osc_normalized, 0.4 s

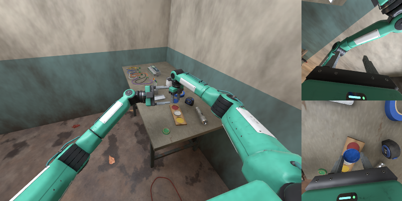R 758 -399 913, -9 -3 -100, 34 -94 0, 53. L 600 -249 1095, -29 -95 9, 68 -14 72, 74. Camera 140 -26 1444, 76 -21 -61, -27 -96 0

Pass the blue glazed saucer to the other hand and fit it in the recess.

[-0.012, -0.038, -0.124, 0.000, 0.000, 0.000, 0.17, 0.000, 0.000, 0.000, 0.000, 0.000, 0.000, -0.35]
